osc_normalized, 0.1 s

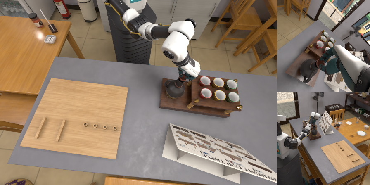R 663 -8 259, 0 0 -100, 50 86 0, 11, tips 15 33 124, 24 59 126, 6 59 125, -10 43 56, -22 42 50. Base. Camera 861 -362 791, -36 19 -91, 42 91 3

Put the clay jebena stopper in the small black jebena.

[0.006, -0.002, -0.027, 0.000, 0.000, 0.000, 1.00, 0.000, 0.000, 0.000, 0.000, 0.000, 0.000, 0.000, 0.000, 0.000, 0.000, 0.000, 0.000, 0.000, 0.000, 0.000, 0.000, 0.000, 0.000]
